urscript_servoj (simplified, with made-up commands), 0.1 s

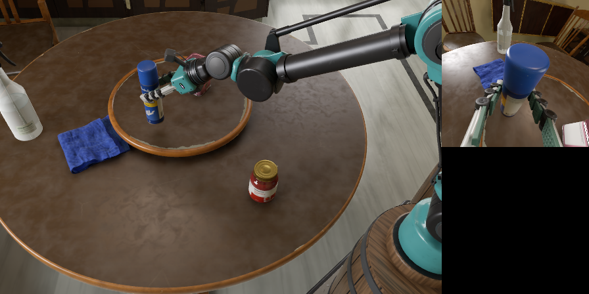R joints 69 26 125 17 37 -20, 539 -795 206, 44 -69 -57, -84 -54 0, 51. Camera 923 -50 913, -43 -49 -76, -77 64 2
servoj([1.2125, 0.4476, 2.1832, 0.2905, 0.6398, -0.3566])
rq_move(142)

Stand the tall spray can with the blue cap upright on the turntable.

servoj([1.2802, 0.4755, 2.1762, 0.3429, 0.6536, -0.4191])
rq_move(164)
